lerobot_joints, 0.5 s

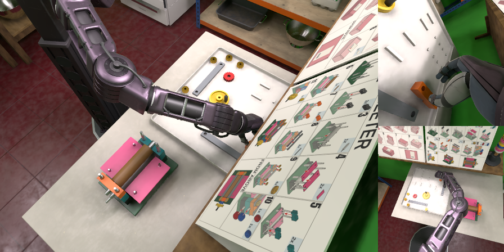R joints 72 57 -94 58 121 -32 -76, 601 -388 77, 29 -24 -93, 64 77 0, 33, tips 13 16 105, 20 62 105, 5 62 105, -8 34 56, -18 33 50. Torso joints 673. Base. Camera 489 -757 802, -10 47 -88, 99 13 -4
{"j1.pos": 72.1, "j2.pos": 56.9, "j3.pos": -94.4, "j4.pos": 58.5, "j5.pos": 121.0, "j6.pos": -31.6, "j7.pos": -76.3, "grip.pos": 41, "thumb_x.pos": 12.6, "thumb_y.pos": 16.4, "thumb_z.pos": 104.6, "index_x.pos": 20.0, "index_y.pos": 61.9, "index_z.pos": 105.2, "middle_x.pos": 5.5, "middle_y.pos": 62.3, "middle_z.pos": 104.9, "ring_x.pos": -8.5, "ring_y.pos": 34.1, "ring_z.pos": 55.8, "little_x.pos": -17.5, "little_y.pos": 32.6, "little_z.pos": 50.0, "t1.pos": 673.4, "forward.pos": 0.0, "left.pos": 0.0, "turn_left.pos": 0.0}

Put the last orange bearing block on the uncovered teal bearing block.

{"j1.pos": 63.5, "j2.pos": 48.9, "j3.pos": -85.7, "j4.pos": 42.4, "j5.pos": 127.6, "j6.pos": -34.6, "j7.pos": -90.4, "grip.pos": 41, "thumb_x.pos": 12.7, "thumb_y.pos": 16.9, "thumb_z.pos": 104.2, "index_x.pos": 20.1, "index_y.pos": 62.0, "index_z.pos": 105.2, "middle_x.pos": 5.5, "middle_y.pos": 61.9, "middle_z.pos": 105.0, "ring_x.pos": -8.5, "ring_y.pos": 34.2, "ring_z.pos": 56.0, "little_x.pos": -17.2, "little_y.pos": 32.8, "little_z.pos": 49.5, "t1.pos": 673.5, "forward.pos": 0.0, "left.pos": 0.1, "turn_left.pos": 0.0}
